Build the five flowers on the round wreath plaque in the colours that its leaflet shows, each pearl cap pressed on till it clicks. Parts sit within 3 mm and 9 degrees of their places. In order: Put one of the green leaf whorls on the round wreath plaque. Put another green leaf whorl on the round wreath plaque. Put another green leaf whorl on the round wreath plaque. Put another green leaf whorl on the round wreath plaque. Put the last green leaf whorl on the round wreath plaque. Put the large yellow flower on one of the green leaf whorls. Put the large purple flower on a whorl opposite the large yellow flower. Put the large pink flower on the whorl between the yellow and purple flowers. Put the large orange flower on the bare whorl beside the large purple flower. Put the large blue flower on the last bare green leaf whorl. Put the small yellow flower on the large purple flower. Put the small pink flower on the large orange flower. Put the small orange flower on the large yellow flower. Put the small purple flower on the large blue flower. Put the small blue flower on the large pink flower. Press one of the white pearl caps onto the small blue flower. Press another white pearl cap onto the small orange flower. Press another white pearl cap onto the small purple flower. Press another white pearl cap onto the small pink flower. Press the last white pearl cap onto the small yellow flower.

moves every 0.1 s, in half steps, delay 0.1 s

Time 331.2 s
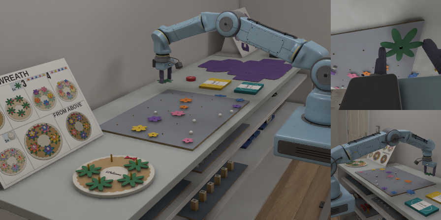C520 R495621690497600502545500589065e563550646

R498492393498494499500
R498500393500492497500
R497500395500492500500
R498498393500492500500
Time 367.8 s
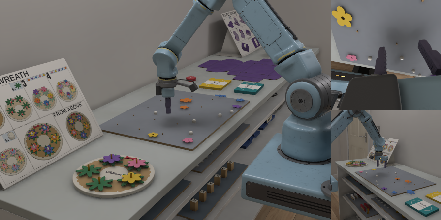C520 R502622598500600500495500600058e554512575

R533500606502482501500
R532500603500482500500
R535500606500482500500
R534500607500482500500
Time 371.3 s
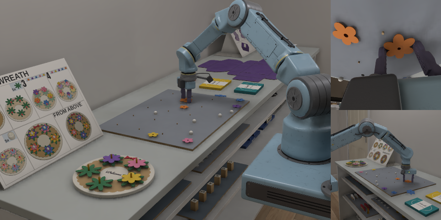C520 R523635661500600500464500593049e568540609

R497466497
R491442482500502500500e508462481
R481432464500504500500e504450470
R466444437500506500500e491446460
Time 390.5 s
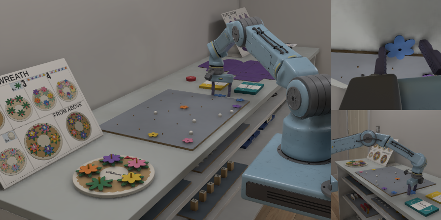C520 R553637688494599491597504475059e573556618

R500500500500500500460
R500500500500500500460
R500500500500500500490
R500500500500500500490
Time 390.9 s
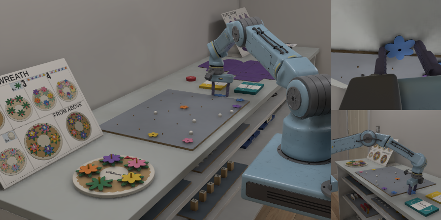C520 R553637688494599491597504475051e573556618

R500500500500500500490
hold
hold
R500484500
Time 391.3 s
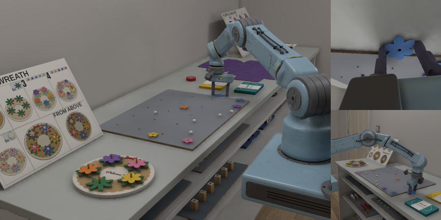C520 R553637688494599491597504475050e573556618

R498464499
R491438485500496500500
R482426465500492500500
R468438438501490498500e491412457
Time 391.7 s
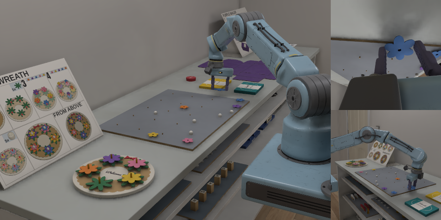C520 R552627686494599491597504477050e573551616

R457462416501488498500e486412447
R451484404500484500500e478422444
R450494403500484500500e477434446
R450498403503484500500
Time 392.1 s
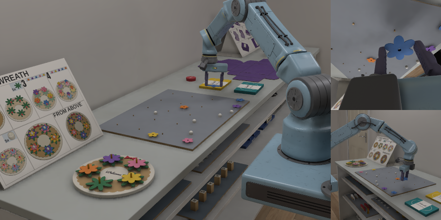C520 R542620667495600492599504487050e570532605

R448500402503482500500
R448500402500480500500
R448500402500480500500
R451498401503480500500
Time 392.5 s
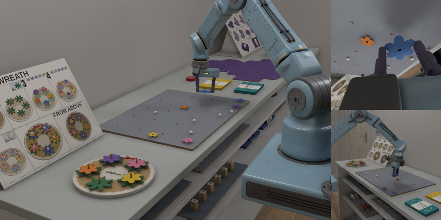C520 R531620646496600493600504501050e565521594

R450498400503480500500
R448500402502478501500
R450500403502478501500
R450500403503478500500
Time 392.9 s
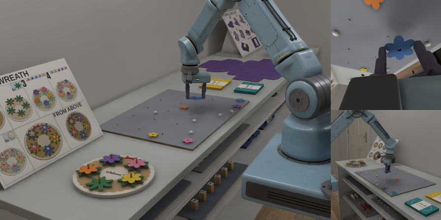C520 R520620625496600494599505517050e560514583

R448500402503478500500
R450500403502478501500
R450500403502478501500
R448500402503476500500
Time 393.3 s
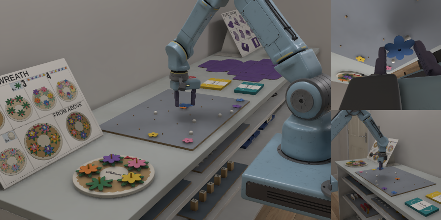C520 R509620604497600496594505533050e554509572

R448500402503476500500
R451500401502476501500
R452498404502478501500
R450500403503478500500
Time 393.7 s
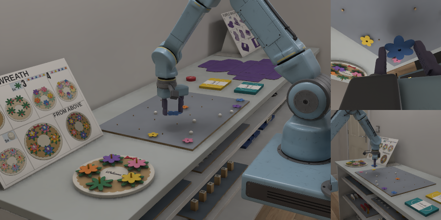C520 R498620582497600497587504549050e548508561

R448500402503476500500
R450500400503476500500
R450500403502478501500e473508457
R448500402502478501500e473510457
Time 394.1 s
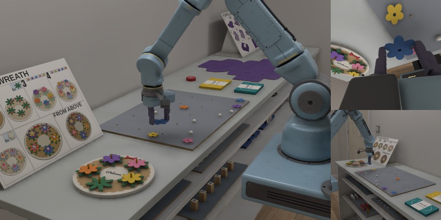C520 R487620561498600499577503563050e542508550

R448500402502478501500e469512452
R450500400502478501500e469514449
R451500401503480500500e469518449
R450500403503480500500
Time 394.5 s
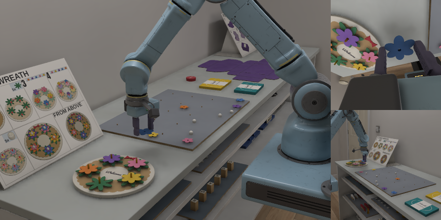C520 R476620540497600500566502575050e535510540

R448500402502480501500
R450500403502482501500
R450502403502484501500
R448502402502484501500
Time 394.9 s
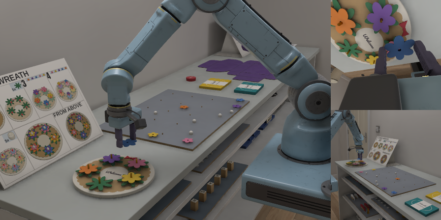C520 R465620519497600501555501584050e529515529

R448500402502484501500
R450500403502484501500
R453500408502486501500
R462500426500490500500
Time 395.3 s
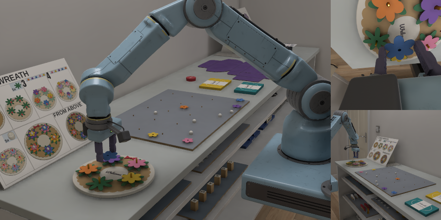C520 R454620498496600502544499590050e522524517

R475500449500494500500
R487500474
hold
R499500502
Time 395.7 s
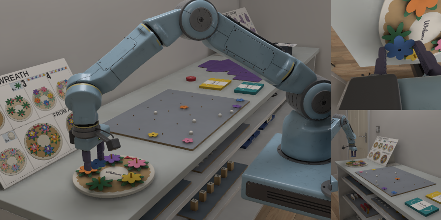C520 R449620488496600503541499591050e518530510

hold
R501504498
R507518498
R511534496
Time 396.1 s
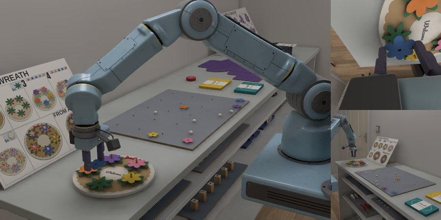C520 R449621488496600502541499591050e518530510

R508536496
R504530498
R500524500
R500524500
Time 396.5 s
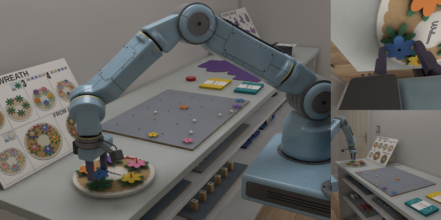C520 R450628487496600502541499591050e517532509

R500524500
R500522500
R500512500
hold
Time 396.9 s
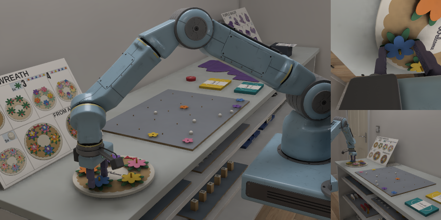C520 R450633487496600502541499591050e515535508

hold
hold
R498500499500500500510
R498500496500500500509
hold
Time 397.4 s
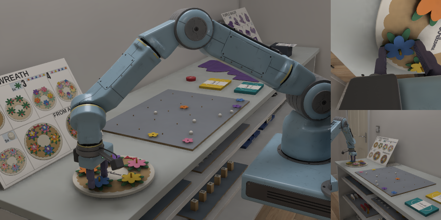C520 R450632487496600502541499591053e515535508

hold
hold
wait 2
R500486500
R502468507500500500485
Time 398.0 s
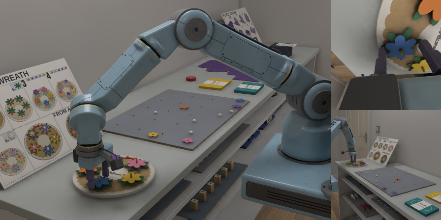C520 R450632487496600502541499591059e515535508

R511454527
R521452553500502500500
R530464578498506499500
R535482590498508499500
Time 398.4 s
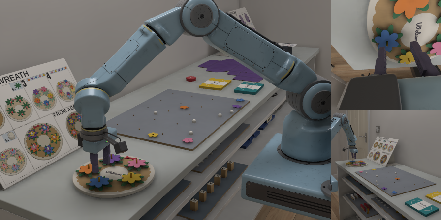C520 R453623495496600502542500591044e519528512

R537496597498508499500
R540500597498508499500
R539500598500510497500e522474562
R539500598500510497500
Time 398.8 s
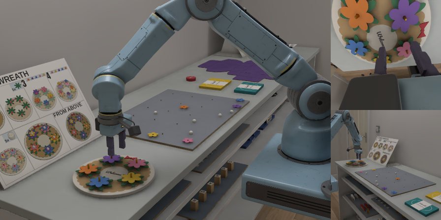C520 R462622516497600501548500588044e525520524

R539500598498510499500
R540500597498512499500
R539498595501512498500
R539500598501510498500
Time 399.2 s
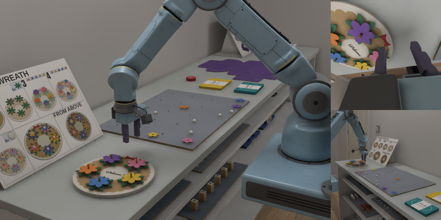C520 R471622537498600501555500584044e530515537

R539502598498510499500
R539504598498510499500
R537508594500508497500
R535514587500506497500
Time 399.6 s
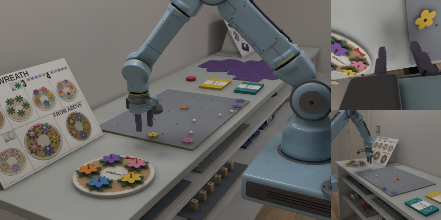C520 R479622558499600500561500579044e535513548

R527522568500506500500
R517522542
R508514519
hold
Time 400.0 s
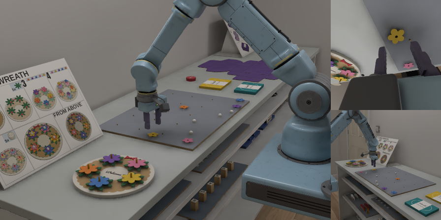C520 R484627571500600500563500577044e537514556

hold
hold
R503504500500486500500
R507510498500470500500
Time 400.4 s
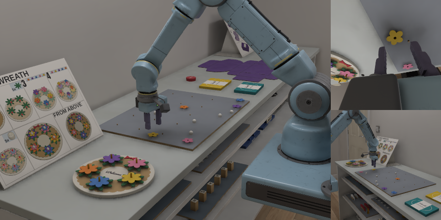C520 R484627571500600500563500578044e537515557

R508512499500464500500
R507510498500464500500
R507508498500464500500
R504508498500462500500
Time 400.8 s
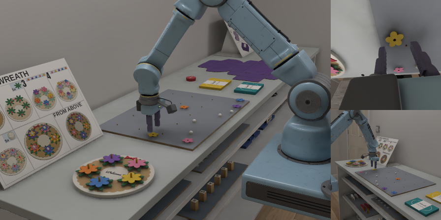C520 R486629571500600500540500592044e537515559

R503510500500462500500
R503512500500466500500
R503516500500472500500
R503518500500480500500
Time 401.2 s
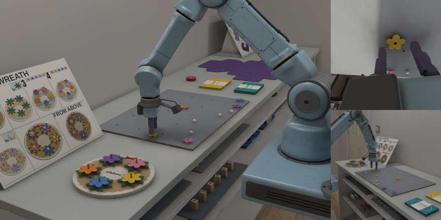C520 R487631571500600500514500599044e537517562

R501518498500490500500
R500514500
R500508503
R499502504
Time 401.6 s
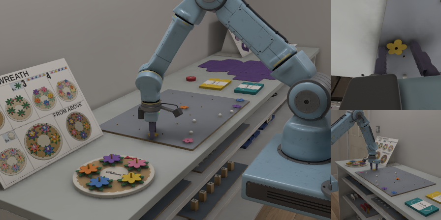C520 R487635571500600500507500600044e536519564

R500500503
hold
R500500500500500500460
R500500500500500500460
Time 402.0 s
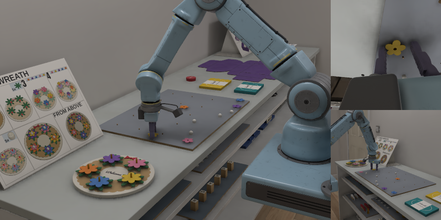C520 R487635571500600500507500600044e536519564

R500500500500500500460
R500500500500500500464
hold
hold
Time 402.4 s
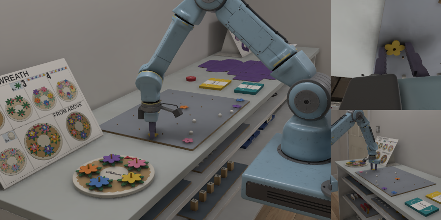C520 R487635571500600500507500600034e536519564

hold
hold
R500486500
R498470499
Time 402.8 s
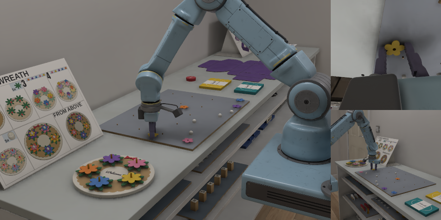C520 R487635571500600500507500600034e536519564

R492452488500504500500
R481442472500508500500
R466450450500518500500
R453468431501526498500
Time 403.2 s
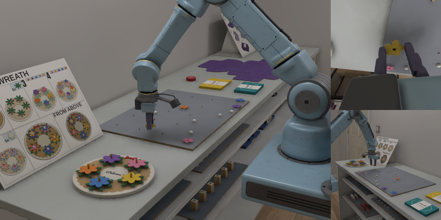C520 R484624567500600500512500599034e539514561

R450488426501530498500
R451496424500532500500e468514454
R453500428500532500500
R451502430500534500500
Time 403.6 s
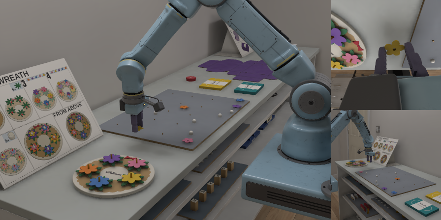C520 R473621551500600501534499594034e534515549

R451502427500534500500
R451500427502532501500
R450500426503530500500
R451500427501528498500
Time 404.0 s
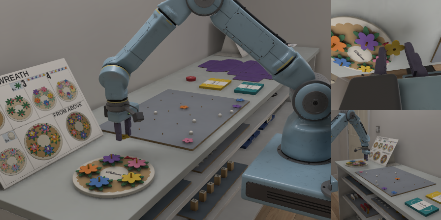C520 R463621535500600502556499583034e527519538

R461500440500520500500
R473500460499512502500
R487500481
hold
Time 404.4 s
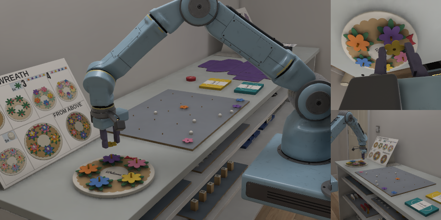C520 R455621524501600502567498574034e522524529

hold
R500500500
R500504500
R501514498501500498500
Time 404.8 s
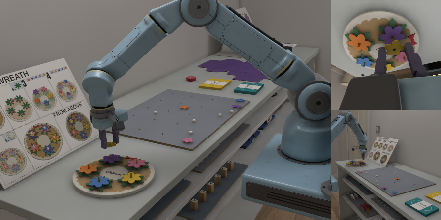C520 R455621524500600501567499574034e521524528

R501526498
R501528498
R502524501
R500518500
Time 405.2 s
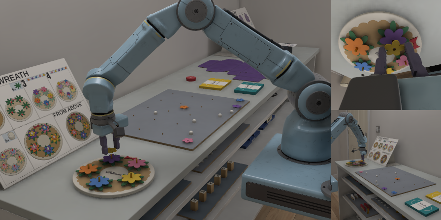C520 R455626524501600502567498574034e520526528

R500518500
R500518500
R500516500
R500510500
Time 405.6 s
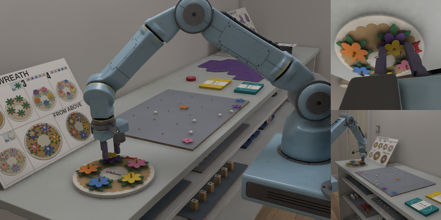C520 R455630524501600502567498574034e518528528

hold
hold
R498500499500500500510
R497500497500500500509
R497500497
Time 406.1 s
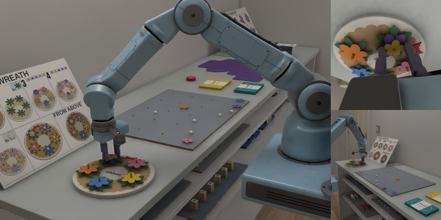C520 R455631524501600502567498574034e518529528

hold
hold
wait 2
R500484500
R506468502
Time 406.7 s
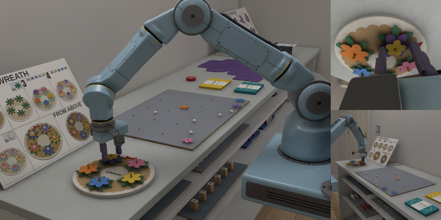C520 R455631523501600502567498574043e518529528

R527460517500502500500
R553462533
R575472548499504502500
R585488551499506502500
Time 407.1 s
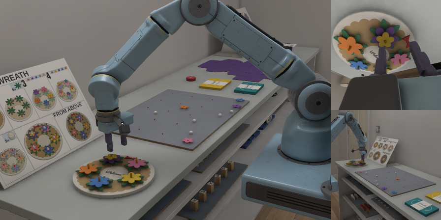C520 R460624527501600502568498574043e523522530

R590498555500508500500
R590498555498508499500
R590498555498508499500
R588500556500508500500
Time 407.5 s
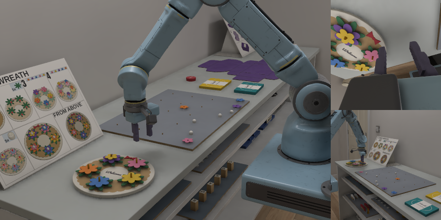C520 R480622538500600501572499570043e534511536

R590502555500508500500
R590504555500508500500
R587508555500508500500
R581514550500508500500
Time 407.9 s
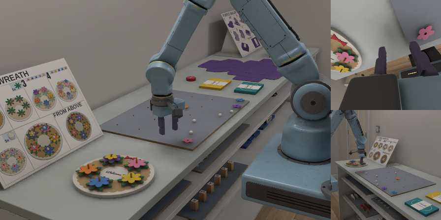C520 R499622550500600500576500565043e545504542

R562520538
R538520523498502499500
R517514511
hold
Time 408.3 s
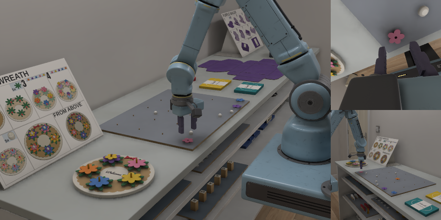C520 R513626558500600500578500562043e549503548

hold
R500500500
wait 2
R498516499500502500500
R496532499
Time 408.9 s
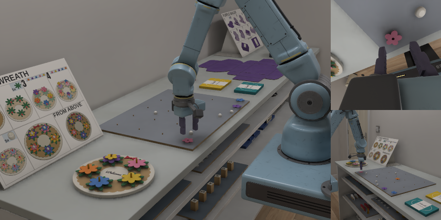C520 R513627559500600500578500562043e549503549

R496534499500502500500
R498526499
R500518497
R500514500
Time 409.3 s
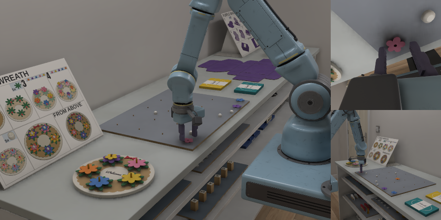C520 R513633559500600500579500561043e543507550

R502508501
R503502503
R503500503
hold
